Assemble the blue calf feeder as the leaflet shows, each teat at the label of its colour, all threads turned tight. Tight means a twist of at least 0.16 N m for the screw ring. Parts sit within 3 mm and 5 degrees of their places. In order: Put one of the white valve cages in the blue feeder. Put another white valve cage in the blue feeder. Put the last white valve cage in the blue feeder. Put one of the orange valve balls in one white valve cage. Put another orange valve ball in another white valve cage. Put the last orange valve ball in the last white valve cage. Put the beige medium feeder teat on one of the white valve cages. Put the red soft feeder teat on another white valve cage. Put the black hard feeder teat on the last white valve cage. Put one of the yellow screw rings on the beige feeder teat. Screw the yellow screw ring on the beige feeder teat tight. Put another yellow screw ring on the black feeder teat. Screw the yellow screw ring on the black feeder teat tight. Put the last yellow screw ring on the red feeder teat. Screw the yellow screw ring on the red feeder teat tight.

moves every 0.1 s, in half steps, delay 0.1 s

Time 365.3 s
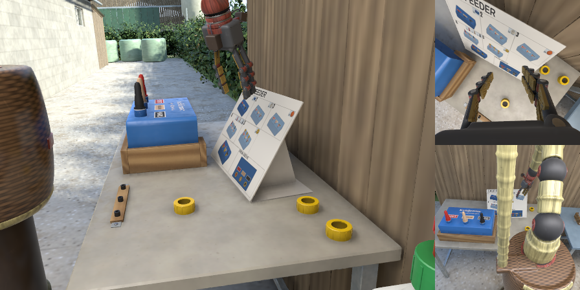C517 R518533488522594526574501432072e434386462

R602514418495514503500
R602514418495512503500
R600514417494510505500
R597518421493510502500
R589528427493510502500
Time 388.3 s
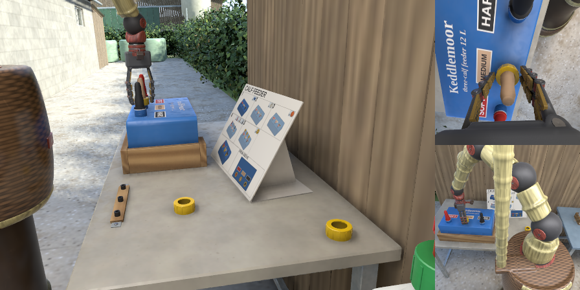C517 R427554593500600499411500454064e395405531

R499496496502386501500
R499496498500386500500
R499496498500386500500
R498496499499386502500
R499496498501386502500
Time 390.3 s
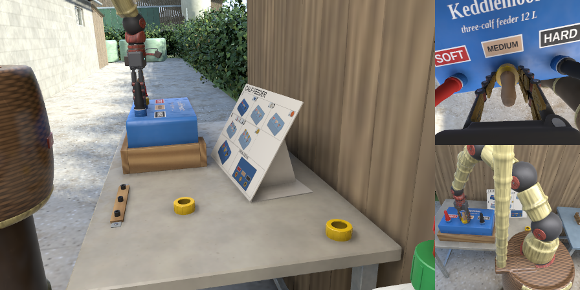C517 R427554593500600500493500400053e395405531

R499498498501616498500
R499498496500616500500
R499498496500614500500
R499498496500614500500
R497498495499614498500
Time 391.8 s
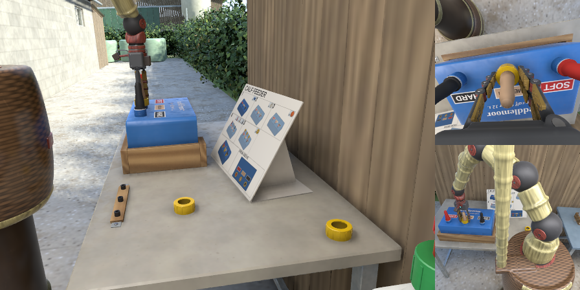C517 R427555593500600501505499600053e395406530

R499498498498570499500
hold
hold
hold
R497494497
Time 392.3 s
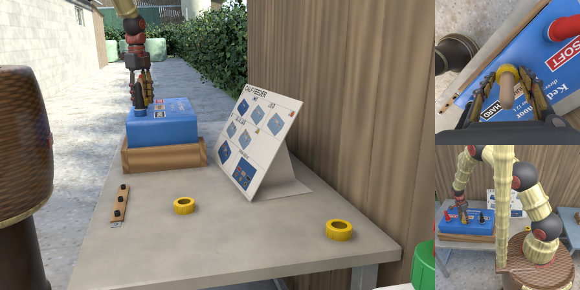C517 R427555593500600501553499585063e395406530

R497494497500492500500
R499494498500456500500
R499496498500416500500
R499498498500396500500
R499498498500392500500
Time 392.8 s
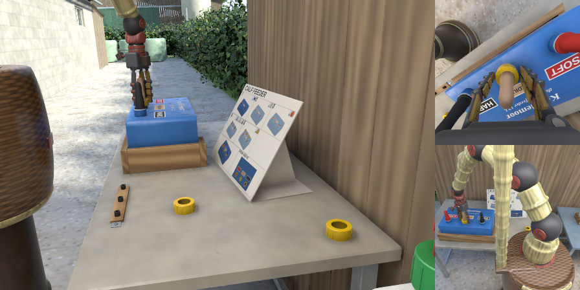C517 R427555593500600500525500597064e395406530

R499496498499390502500
R499494498499390502500
R499494498502390501500
R499496496502390501500
R499496496500392500500
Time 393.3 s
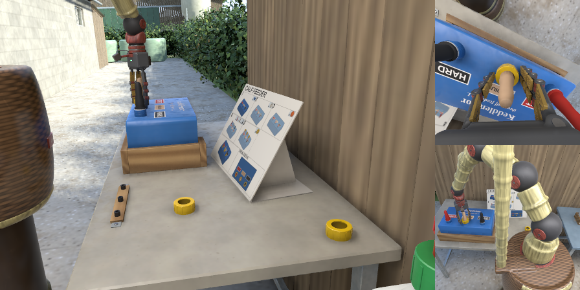C517 R426555593500600500433500574064e395406530

R501496498500392500500
R498496499500390500500
R499496498502390501500
R499496498502390501500
R499496498500392500500
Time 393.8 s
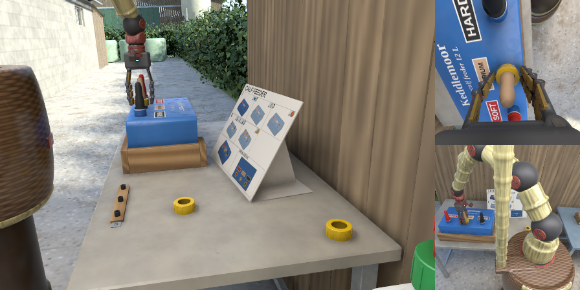C517 R427555593500600500401500485064e395406530

R499496498500392500500
R499496498499390502500
R499496498499390502500
R499496498502390501500
R499496498502392501500
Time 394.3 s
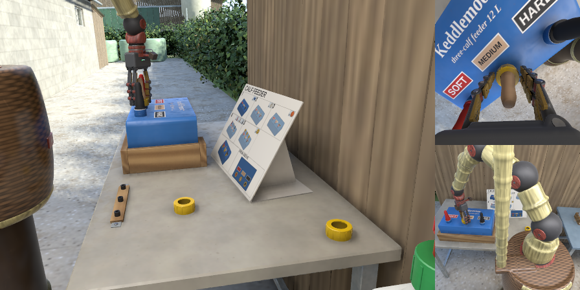C517 R427555593500600500458500409064e395407530

R499496496500392500500
R497496497500390500500
R497496497502398501500
R499496498502434501500
R499496498500474500500
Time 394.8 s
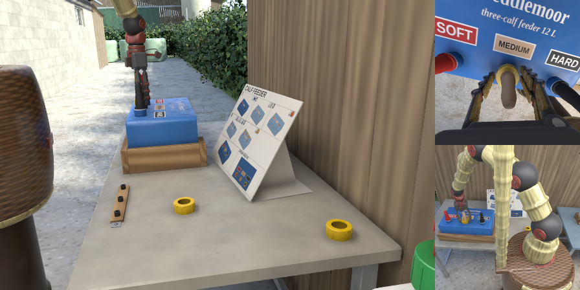C517 R426555593500600500551500414064e395406530

hold
R499496498
R499496496500502500480
R499498496
R499498496500508500500
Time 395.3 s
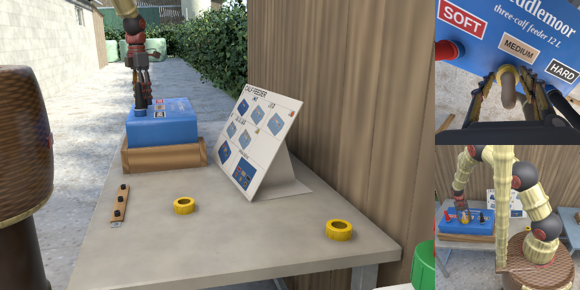C517 R427555593500600500561500420064e395406530

R501498498500546500500
R501496498500586500500
R499496498501608498500
R499496498501612498500
R499496498500612500500
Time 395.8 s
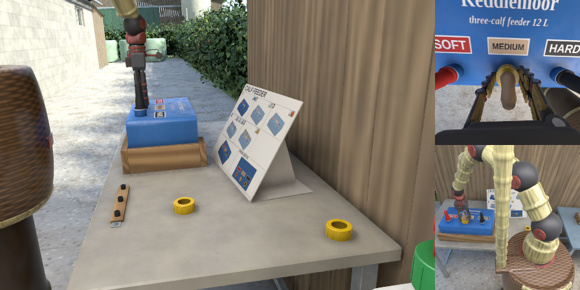C517 R427555593500600500514500401053e395407530

R499496498500614500500
R499496498499614498500
R499496498498612499500
R499496498500612500500
R499496498501614498500
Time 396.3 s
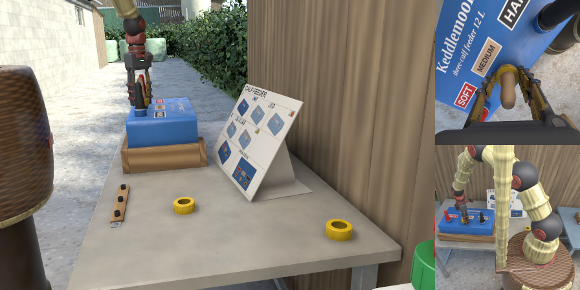C517 R427556593500600500423500436053e395407530

R499496498498614499500
R499496498500612500500
R499496498501612498500
R501496498499612498500
R501496498499612498500
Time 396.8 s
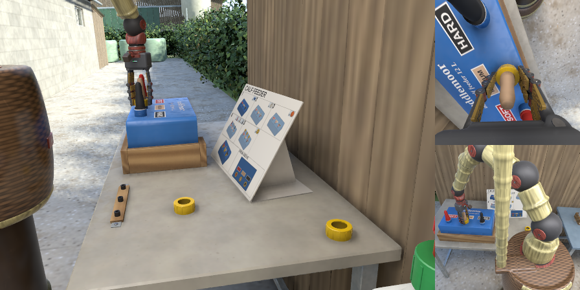C517 R427556593499600500405499532053e395407530

R501496498499612498500
R501496498499614498500
R501496498499614498500
R499496498497612497500
R499496498497612497500
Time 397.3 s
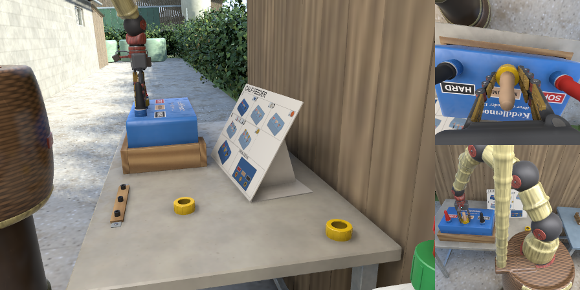C517 R427556593499600501478499598053e395407530

R499496498496612499500
R499496498496612499500
R499496498496612499500
R499496498498612499500
R499496498498606499500
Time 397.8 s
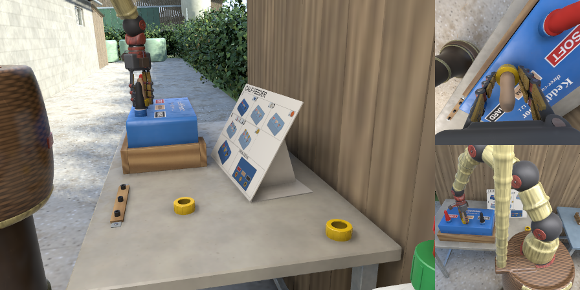C517 R427556593500600501570499571053e395407530

R501496498500598500500
R501496498500584500500
R501496498501574498500
R501498496501560498500
R499498496501548498500
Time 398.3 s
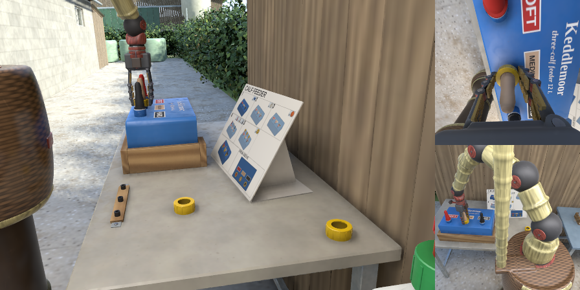C517 R427556593499600500600501500054e395408530

R501496498501528498500
hold
R501496498500504500500
hold
hold
R501496498500504500513
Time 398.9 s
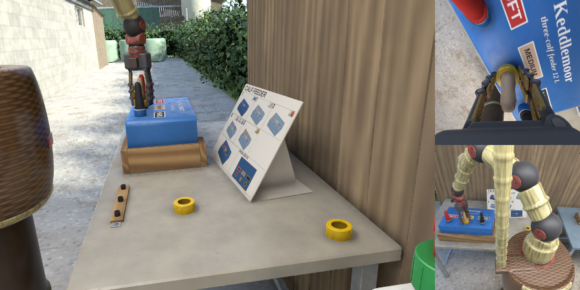C517 R426556593500600500598500479053e395408530

hold
hold
hold
hold
R497498495
R497494495500500500506
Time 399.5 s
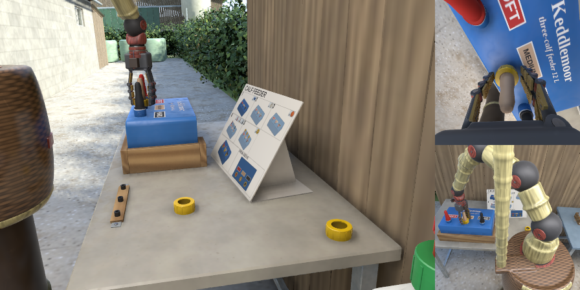C517 R427556593500600500597500478066e395408530

R497474495502498499500
R499448496504496499500
R501416490507496498500
R503396482509496498500
R509380469509496498500
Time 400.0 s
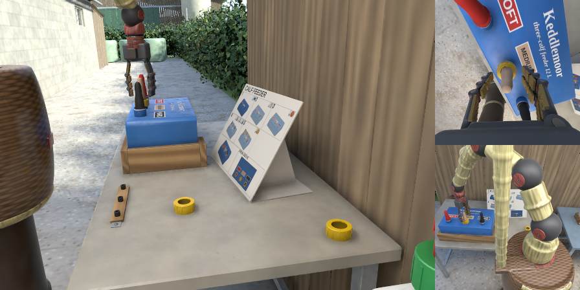C517 R427544592501600504598500480072e393400526

R517380451509498498500
R527396425511502499500
R534422402511506499500
R542458383509510498500
R545488378509512498500
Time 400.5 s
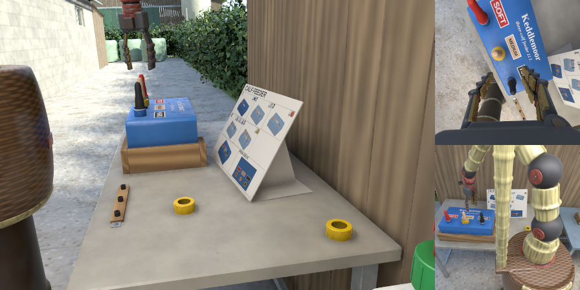C517 R433519574503599514598500478072e389379503

R544518375509514498500
R543532379509514497500
R541544379509516497500
R540548382507516496500
R537546390507516496500
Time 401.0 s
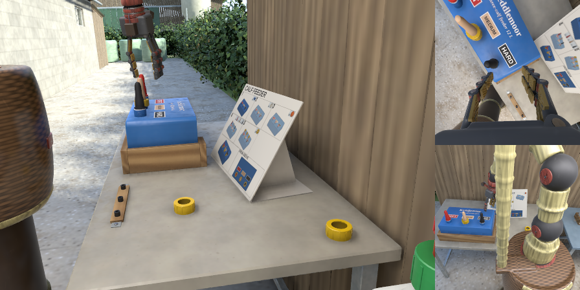C517 R445526542507597523594501466072e393375486

R533542404507514496500e534518471
R528536414506514495500
R525534424506514495500
R523532430506512495500
R523530430506512495500
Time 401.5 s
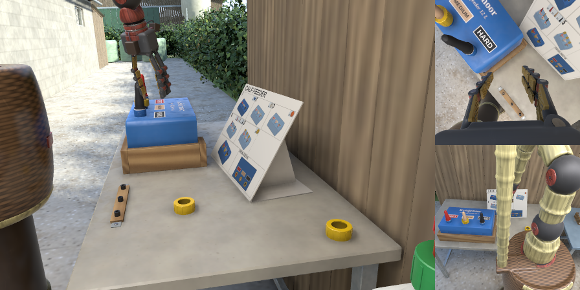C517 R453537519513595528589501454072e397380475

R524530426504512495500
R528534421506514495500
R533542410506518495500
R538548396506520493500
R537556390509520492500
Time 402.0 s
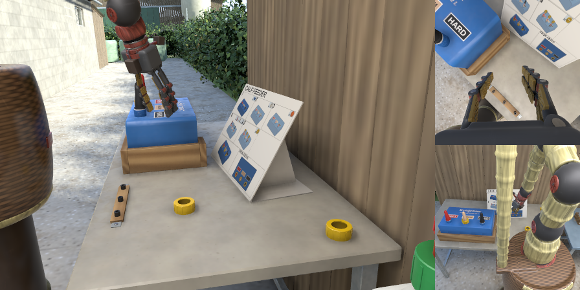C517 R461547498520593531582501443072e396391463

R538562388509520492500
R539568393507520492500e533568454
R539574397507520492500
R537586405507518492500e563574452
R532592414505516489500
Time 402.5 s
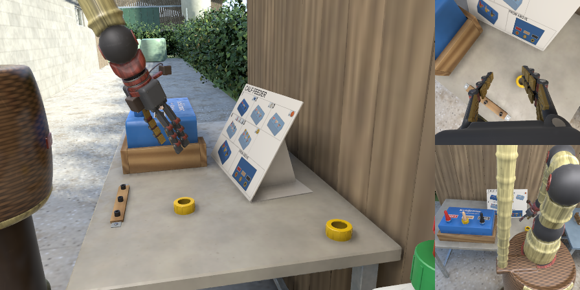C517 R471566471531589534572502431072e400410450

R522592434505510491500
R511584455504506493500
R507564477502502492500
R503544490
R501520498
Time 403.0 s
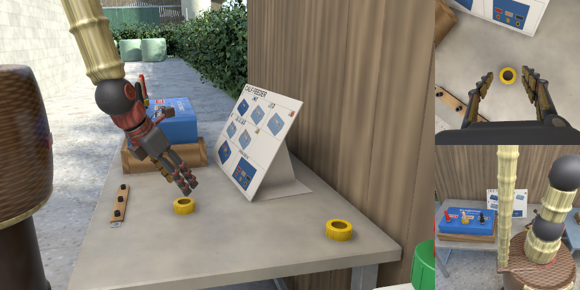C517 R476587457538585536568501427072e412430439

hold
hold
hold
hold
hold
R499498502
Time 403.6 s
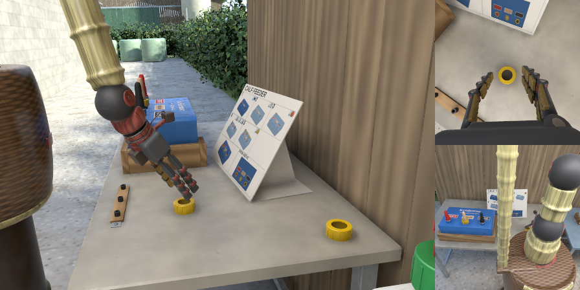C517 R476589457539585536568500427072e413432439

R499498504
Re544492492
hold
hold
hold
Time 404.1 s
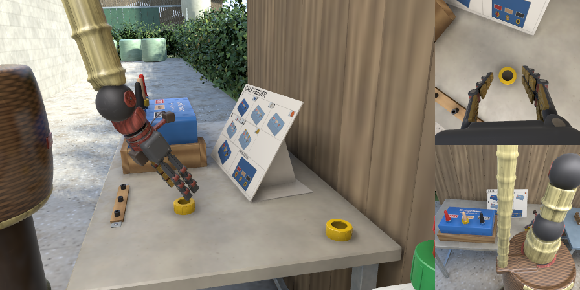C517 R476589458538585536568500427072e414432439

hold
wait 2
R499512502
R501528504
R501542504
R501542504
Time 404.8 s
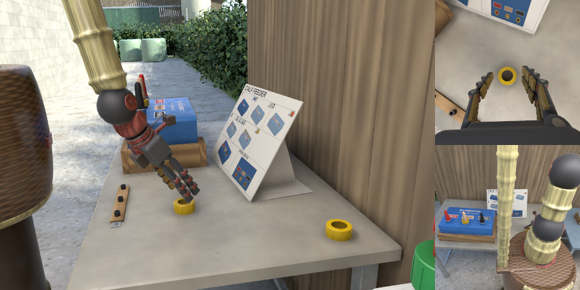C517 R476592458538585536568500427072e415435439

R498532501
R498518501
R496506499
hold
hold
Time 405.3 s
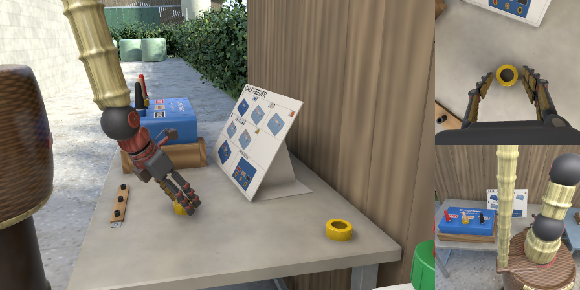C517 R477600459538585536568500427072e417442439

R499496502500500500474
Re568486489
hold
Re568488489
Re568488489
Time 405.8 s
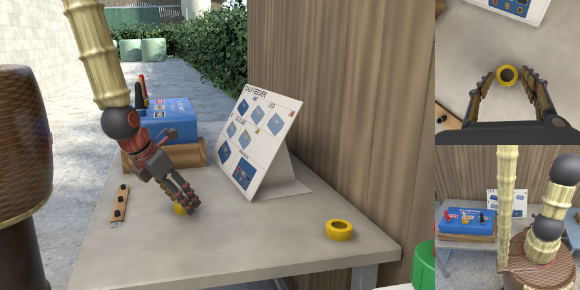C517 R477600459538585536568500427067e417442439

hold
R498498499
hold
hold
R498498499501500498504
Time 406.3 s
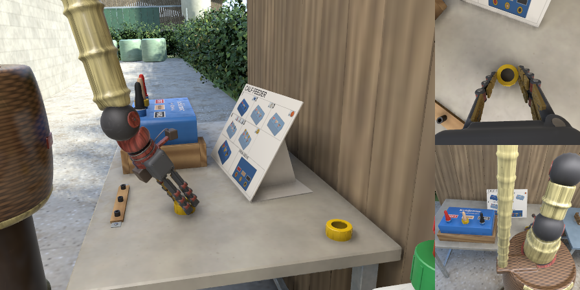C517 R477600459538585536568500427053e417442439

Re565484492
R498498501500500500500
hold
hold
hold
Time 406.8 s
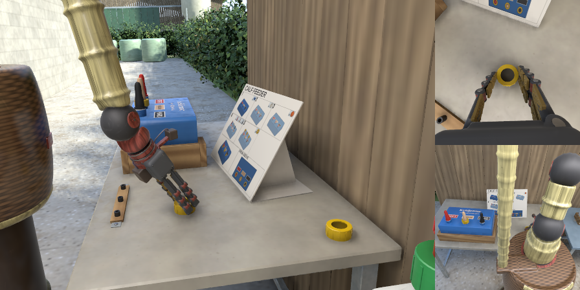C517 R477600459538585536568500427053e418442439

R493478508
R490458520500498500500
R483436541500492500500
R475426561500488500500
R468418578500484500500
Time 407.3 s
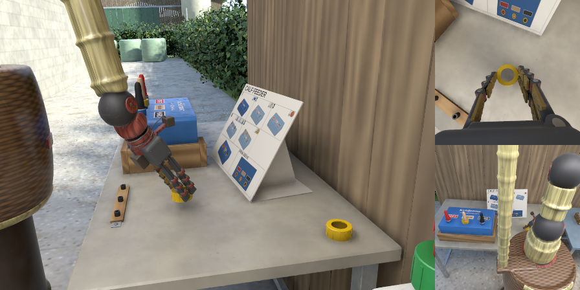C517 R474591464537585537570500429053e415435442

R463416589502482501500
R461414595502480501500
R459416594502478501500
R461416595502478501500
R459418594504478501500
